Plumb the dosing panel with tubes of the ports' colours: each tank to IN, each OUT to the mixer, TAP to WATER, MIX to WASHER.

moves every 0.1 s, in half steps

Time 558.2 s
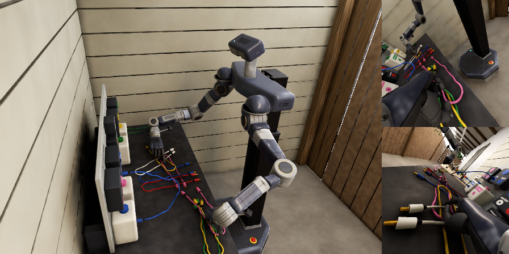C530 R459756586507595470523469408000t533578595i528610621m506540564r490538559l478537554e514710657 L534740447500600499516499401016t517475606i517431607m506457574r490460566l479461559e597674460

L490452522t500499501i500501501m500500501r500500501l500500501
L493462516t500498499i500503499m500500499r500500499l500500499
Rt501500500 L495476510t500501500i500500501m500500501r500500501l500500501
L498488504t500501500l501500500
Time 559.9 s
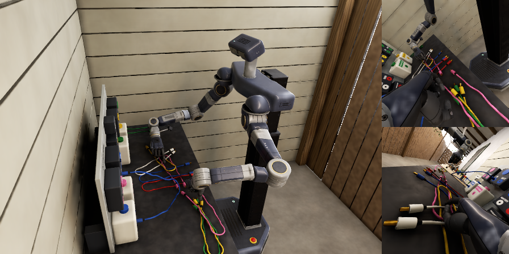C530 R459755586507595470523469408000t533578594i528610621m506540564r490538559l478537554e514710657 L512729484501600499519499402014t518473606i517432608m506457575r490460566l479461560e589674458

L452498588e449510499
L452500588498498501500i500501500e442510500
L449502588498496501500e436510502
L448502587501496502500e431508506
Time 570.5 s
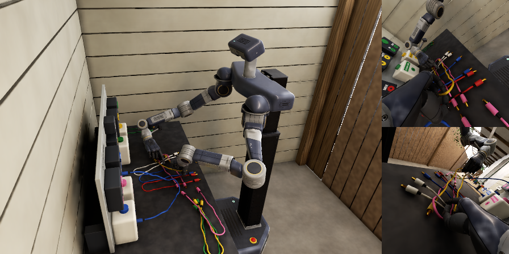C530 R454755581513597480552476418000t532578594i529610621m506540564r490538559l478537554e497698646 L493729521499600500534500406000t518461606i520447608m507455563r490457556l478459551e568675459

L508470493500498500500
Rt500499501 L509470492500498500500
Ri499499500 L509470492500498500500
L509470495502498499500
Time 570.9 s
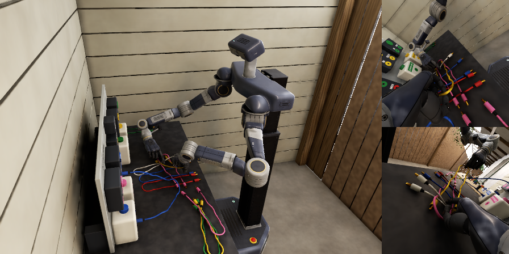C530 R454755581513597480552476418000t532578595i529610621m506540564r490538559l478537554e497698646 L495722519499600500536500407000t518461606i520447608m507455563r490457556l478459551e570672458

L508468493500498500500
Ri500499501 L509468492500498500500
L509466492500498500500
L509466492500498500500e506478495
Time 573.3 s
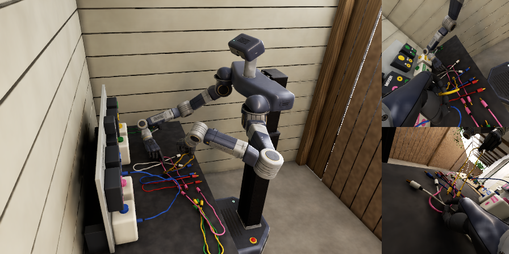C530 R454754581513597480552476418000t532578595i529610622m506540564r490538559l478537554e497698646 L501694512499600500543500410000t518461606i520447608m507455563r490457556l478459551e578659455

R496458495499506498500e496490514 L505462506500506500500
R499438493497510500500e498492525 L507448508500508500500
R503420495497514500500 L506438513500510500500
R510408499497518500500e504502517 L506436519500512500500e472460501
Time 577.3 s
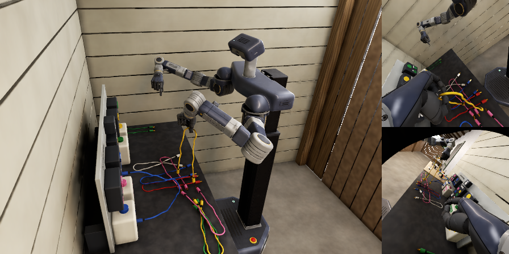C530 R452683673500595469499469405000t532578595i529610622m506540564r490538559l478537554e519664697 L502665522500600500527500404000t518461606i520447608m507455563r490457556l478459551e565642456

Le492518499
Le482534500
Le476538502
hold
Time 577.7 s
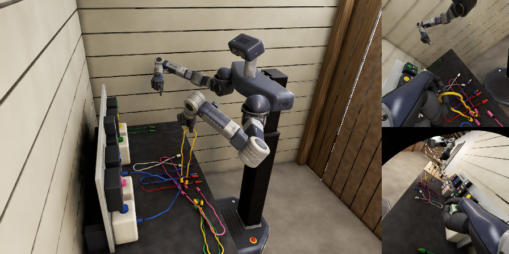C530 R452683673500595469499469405000t532578595i529610622m506540564r490538559l478537554e519664697 L502665522500600500527500404000t518461606i520447608m507455563r490457556l478459551e562648456

hold
hold
hold
hold
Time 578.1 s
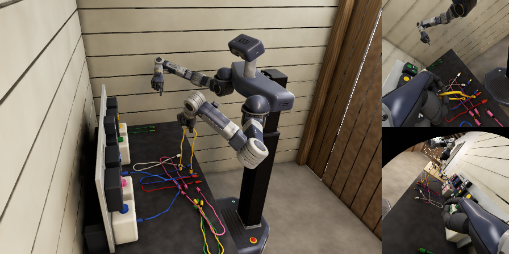C530 R452683673500595469499469405000t532578595i529610622m506540564r490538559l478537554e519665697 L502665522500600500527500404000t518461606i520447608m507455563r490457556l478459551e562649457

hold
B500494500
B500483500
B500474500
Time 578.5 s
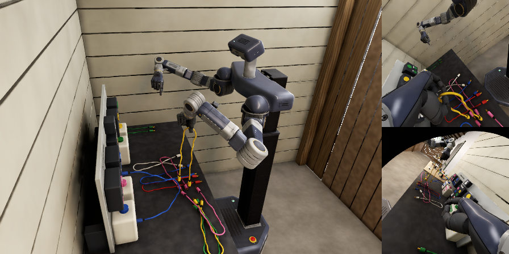C530 R452682674500595469499469405000t532578595i529610622m506540564r490538559l478537554e518665700 L502665523500600500527500404000t518461606i520447608m507455563r490457556l478459551e561648460

L500496513 B500476500
B500488500
B500497500
R507490481501500502500
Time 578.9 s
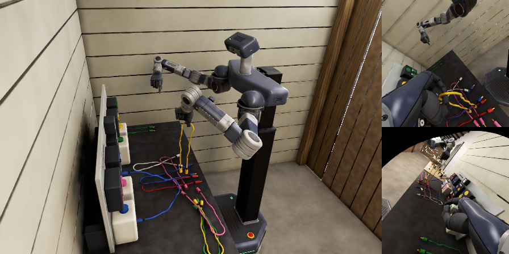C530 R450684685500595468498468405000t532578595i529610622m506540564r490538559l478537554e517665706 L499665534500600499527499404000t518461606i520447608m507455563r490457556l478459551e559648466

B500500500
R503500500 B500498500
B500496500
B500494500
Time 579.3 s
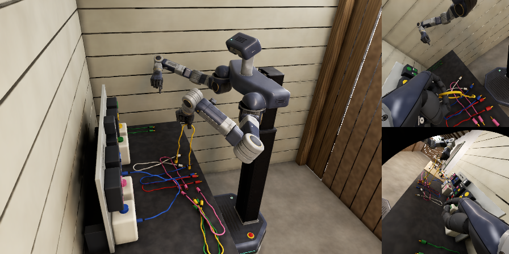C530 R450682682500595469499469405000t532578595i529610622m506540564r490538559l478537554e516665707 L500665531500600500527500404000t518461606i520447608m507455563r490457556l478459551e559648467

B500494500
B500494500
B500493500
B500492500
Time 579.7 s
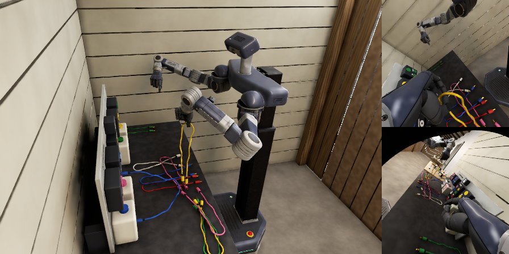C530 R449683686500595469499469405000t532578595i529610622m506540564r490538559l478537554e516665710 L499665535500600500527500404000t518461606i520447608m507455563r490457556l478459551e559648469

B500492500
B500492500
B500491500
B500490500
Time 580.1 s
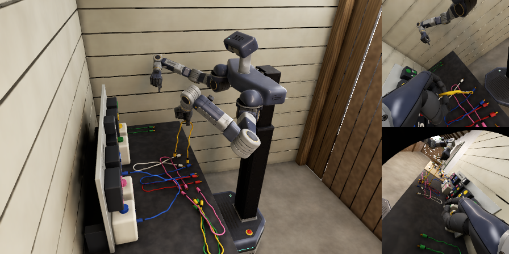C530 R448683690500595469499469405000t532578595i529610622m506540564r490538559l478537554e515665713 L498665539500600500527500404000t518461606i520447608m507455563r490457556l478459551e558648473

B500490500
B500490500
B500490500
B500489500
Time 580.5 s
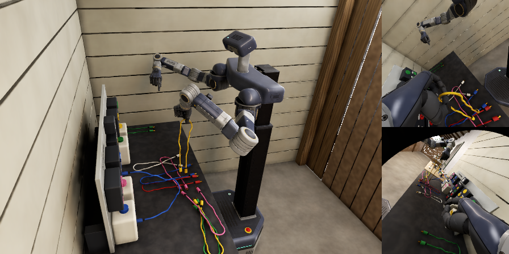C530 R447683694500595469499469405000t532578595i529610622m506540564r490538559l478537554e514665717 L497665543500600500527500404000t518461606i520447608m507455563r490457556l478459551e557648477

B500489500
B500489500
B500490500
B500490500
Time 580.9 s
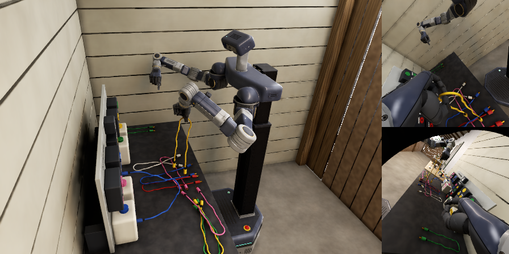C530 R446683699500595469499469405000t532578595i529610622m506540564r490538559l478537554e513665722 L496665548500600500527500404000t518461606i520447608m507455563r490457556l478459551e556648482

B500490500
B500490500
B500490500
B500490500
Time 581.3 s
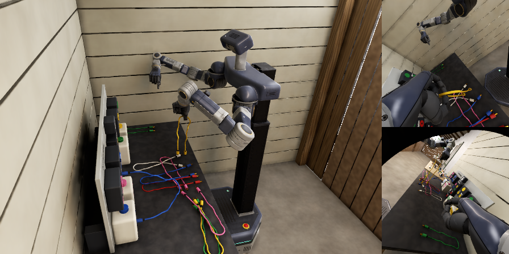C530 R445683703500595469499469405000t532578595i529610622m506540564r490538559l478537554e512665726 L495665552500600500527500404000t518461606i520447608m507455563r490457556l478459551e555648486

B500491500
B500492500
B500493500
B500493500
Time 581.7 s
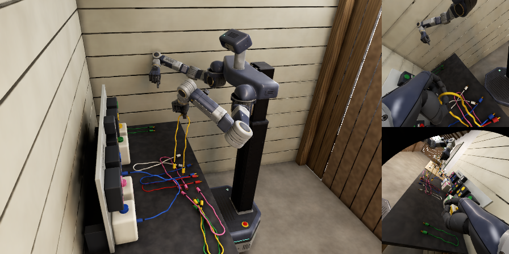C530 R444683706500595469499469405000t532578595i529610622m506540564r490538559l478537554e511665730 L494665555500600500527500404000t518461606i520447608m507455563r490457556l478459551e554648490

B500494500
B500495500
B500495500
B500496500
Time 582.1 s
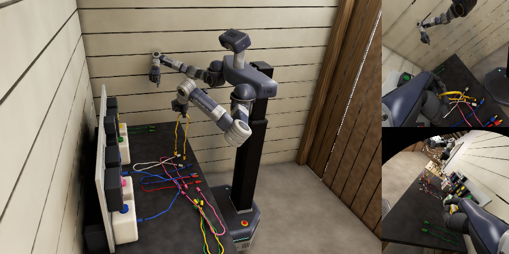C530 R444683709500595469499469405000t532578595i529610622m506540564r490538559l478537554e510665732 L493665558500600500527500404000t518461606i520447608m507455563r490457556l478459551e553648492

B500497500
B500498500
hold
hold
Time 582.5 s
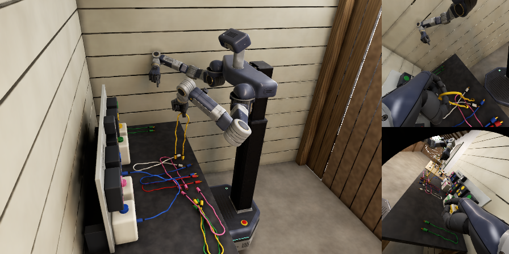C530 R444683710500595469499469405000t532578595i529610622m506540564r490538559l478537554e510665733 L493665559500600500527500404000t518461606i520447608m507455563r490457556l478459551e553648493

hold
hold
hold
hold
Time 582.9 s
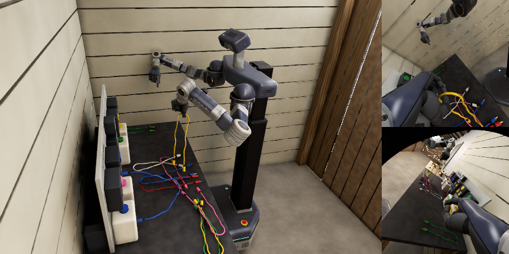C530 R443683710500595469499469405000t532578595i529610622m506540564r490538559l478537554e510665733 L493665559500600500527500404000t518461606i520447608m507455563r490457556l478459551e553648493

hold
hold
hold
hold
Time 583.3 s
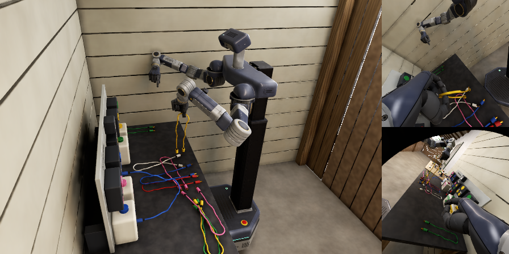C530 R444683710500595469499469405000t532578595i529610622m506540564r490538559l478537554e510665733 L493665559500600500527500404000t518461606i520447608m507455563r490457556l478459551e553648493

hold
hold
hold
hold
